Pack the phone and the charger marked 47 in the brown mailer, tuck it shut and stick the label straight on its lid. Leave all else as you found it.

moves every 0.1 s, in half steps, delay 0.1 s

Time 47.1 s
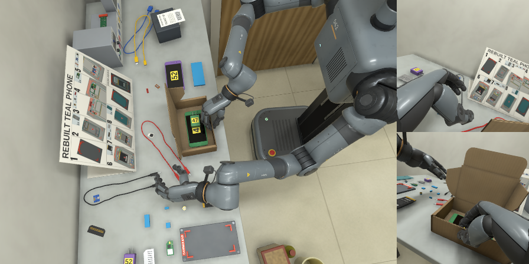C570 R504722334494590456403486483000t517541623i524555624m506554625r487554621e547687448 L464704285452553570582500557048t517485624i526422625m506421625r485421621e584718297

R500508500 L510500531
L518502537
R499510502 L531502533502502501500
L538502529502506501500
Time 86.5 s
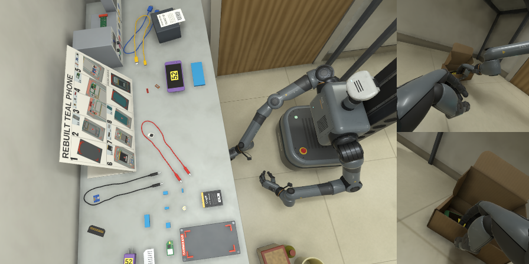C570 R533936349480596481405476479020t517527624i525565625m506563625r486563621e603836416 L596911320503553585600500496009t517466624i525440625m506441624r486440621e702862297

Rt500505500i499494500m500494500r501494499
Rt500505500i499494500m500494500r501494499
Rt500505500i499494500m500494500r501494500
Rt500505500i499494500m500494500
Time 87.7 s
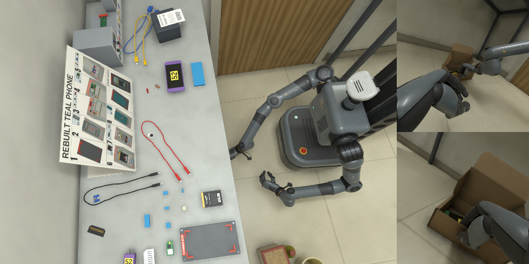C570 R533935349480596482405476479000t517538623i524552624m506552624r487551621e602834418 L596911320503553585600500496009t517466624i525440625m506441624r486440621e702862297

R498468499
R500462500
R500460500
R500460500
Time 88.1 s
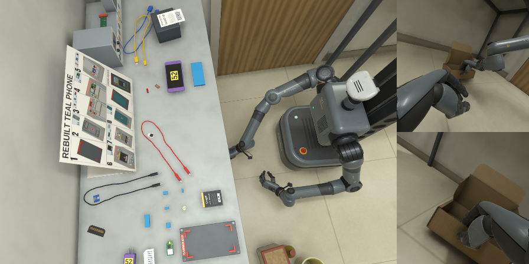C570 R533928349480596481405477479000t517538622i524553624m506551624r487550621e598829422 L596911320503553585600500496009t517466624i525440625m506441624r486440621e702862296

R498462499
R498472499499500502500
R500480500
hold
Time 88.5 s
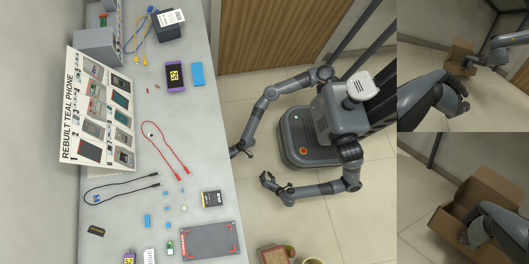C570 R533922349480596481405476479000t517538622i524553624m506551624r487550621e595825425 L596911320503553585600500496009t517466624i525440625m506441624r486440621e702862297

hold
hold
L497492490497498501500t500503500i500497500m500497500r500498500
L492482476495498502500t500508500i501492500m500491500r499492500
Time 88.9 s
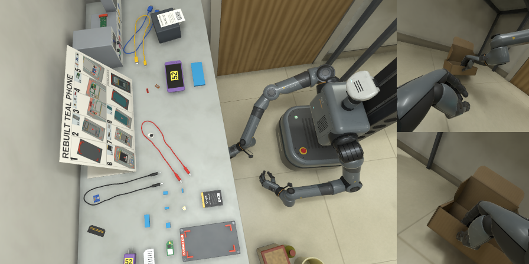C570 R533922349480596481405476479000t517538622i524553624m506551624r487550621e595824425 L596910319503553585600501497011t517467624i525440625m506440624r486439621e702862296

R500496500 L484470458493498502500t500513500i501487500m500487500r499491500
R500494500501500503500 L478458443490496503500t500516500i502484500m500484500r499488500
R504490501 L476452432488494504500r499489500
R508484501 L474448426485494505500r499491500
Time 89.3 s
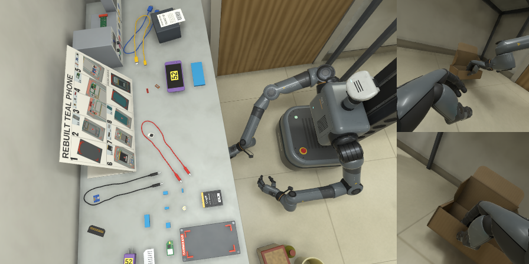C570 R534921349480596481405476479000t517538622i524553624m506551624r487550621e595824426 L592902307499559581600502499043t517483624i526423625m506423624r485426621e701860291

R515472499 L471446428485494505500
R520458497t503526489i499483492m500491495 L472444432487494506500
R524446494 L473438441487494506500
R526438493 L471430451486494503500
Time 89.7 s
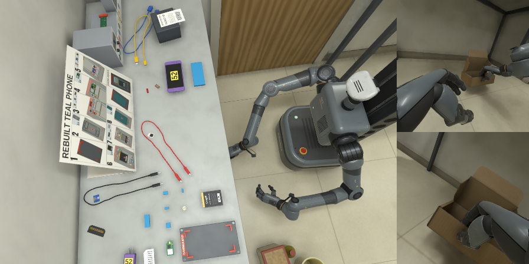C570 R538913348480596481405476479000t517538623i524553624m506551624r487550621e592818430 L586890292493567574600507503048t517485624i526421625m506421624r485421621e698856284

R528434493501500503500 L470420465486494503500
R528432493500500504500 L470414476487494506500
R529430491 L472414479487494506500
R529430491499500502500 L469412480485494505500
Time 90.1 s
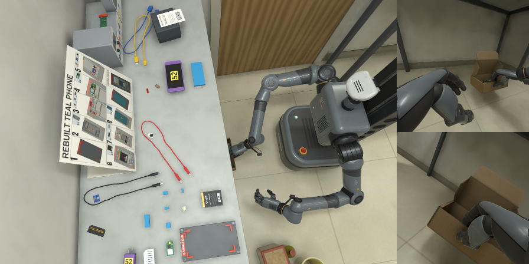C570 R544898347478596481406474479000t517538623i524553624m506551624r487550621e590808434 L579872285488574566599510507048t517485624i526421625m506421624r485421621e694852278

R527430491 L469412480485494505500
R527430491 L471412481487494506500
R529432491501500503500 L471412481487494506500
R528432493 L471414481488494504500
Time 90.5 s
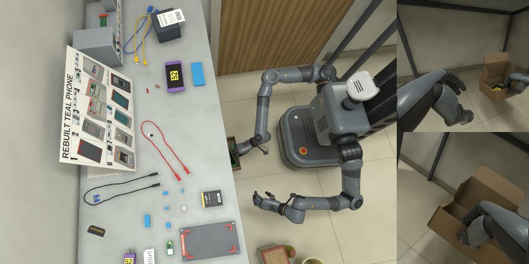C570 R550883345477596481406473479000t517538623i524553624m506551624r487550621e589799436 L572853280482580557598515510048t517485624i526421625m506421624r485421621e688847271

R529430491 L477428483488494504500
R529430491500500504500 L481446487490496503500
R529432491 L488466493495498502500
R528432493 L495484496
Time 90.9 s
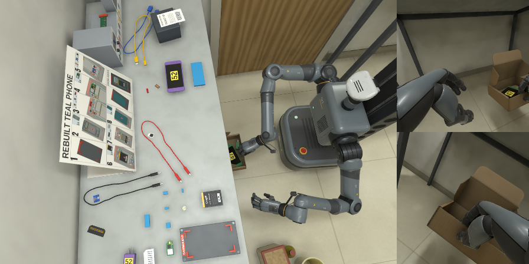C570 R556869343475595481406472479000t517538623i524553624m506551624r487550621e590790438 L567841277479584551598517512048t517485624i526421625m506421624r485421621e683842266

R529432491499500502500
R526432493 L500498500
R524438492
R522446493
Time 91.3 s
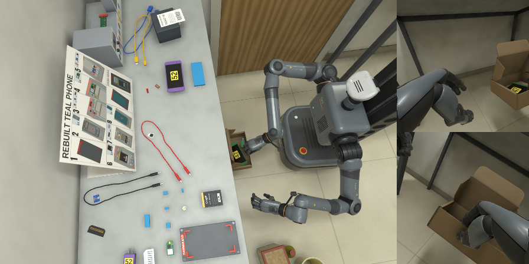C570 R562854342475595481406471480000t517538623i524553624m506551624r487550620e591782439 L567840277479583551598517512048t517485624i526421625m506421624r485421621e683842266

R517456495
R513462499
R509474499
R504484500
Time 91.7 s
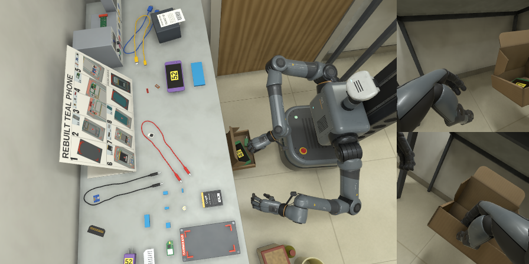C570 R566847341475595481406471480000t517538623i524553624m506551624r487550620e592778439 L567840277479583551598517512048t517485624i526421625m506421624r485421621e683842266

R503490499t502525489m500490494
hold
hold
hold
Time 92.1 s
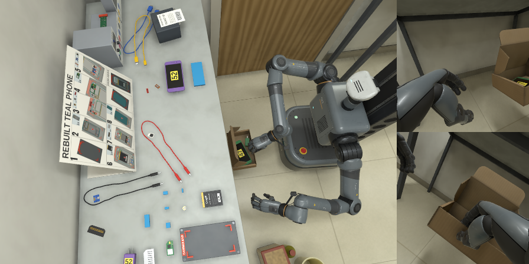C570 R566846341475595481406471480000t517538623i524553624m506551624r487550620e592777439 L567840277479583551598517512048t517485624i526421625m506421624r485421621e683842266

R500496500 L500496500
R500486500e500488500 L500488500e503484499
R500472500e500474500 L500476500e503470499
R500460500e500462500 L502464501e502462501
R500454500501500503500e502456501 L500454500e500458500
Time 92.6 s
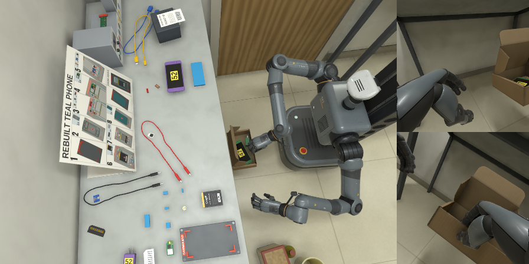C570 R566842341475595481406471480000t517538623i524553624m506551624r487550620e592773440 L567836277479584551598517512048t517485624i526421625m506421624r485421621e683837266

R500444500e503450503 L500444500e497454497
R502448501e503452503 L500448500e499456497
R501458503e499458502 L502460501e500460500
R499462502e500460500 L500462500e502460501
